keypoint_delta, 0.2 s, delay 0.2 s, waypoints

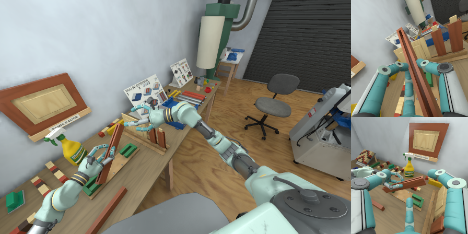R -188 355 394, -97 23 4, 14 46 88, 89, tips 0 -53 146, 45 26 146, -45 26 147. L -345 513 361, 26 7 96, 97 -2 -25, 11, tips 0 25 146, 6 -5 143, -6 -5 144. Base. Head -21 40. Camera 709, 0 64 76, 100 0 0

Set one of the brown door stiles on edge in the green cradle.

R499499501501501495502505503t500500500i500501499m500500500 L497502501499510498508509497t500469482i493520490m508520488 E501500
